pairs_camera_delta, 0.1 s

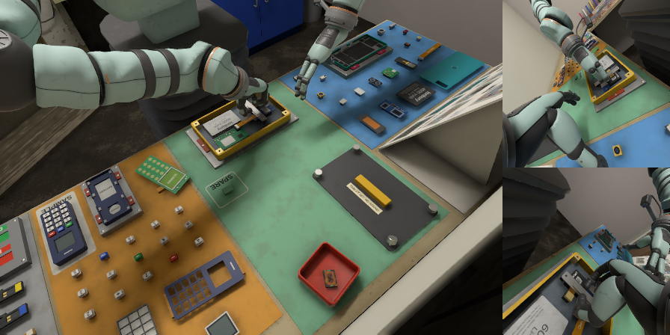R 9 -132 694, 8 57 82, 80 -53 29, 5, tips 15 26 91, 16 49 92, 5 37 54. L 145 -195 664, 9 59 80, 61 -67 42, 81, tips 13 29 92, 18 -107 93, 4 -107 94. Base. Camera 500, -9 -59 -80

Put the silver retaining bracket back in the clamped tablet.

R: position x=-1 y=-4 z=-6 grip=+2 thumb thumb_x=+0 thumb_y=-2 thumb_z=+0 index index_x=+0 index_y=+1 index_z=+0 middle middle_x=+0 middle_y=+0 middle_z=+0 | L: position x=+9 y=+25 z=-18 rotation rx=-0.7 ry=-5.1 rz=-6.8 thumb thumb_x=+0 thumb_y=-10 thumb_z=+7 index index_x=+0 index_y=+12 index_z=+8 middle middle_x=+0 middle_y=+12 middle_z=+8 | base forward=+0 left=+0 turn_left=+0.0
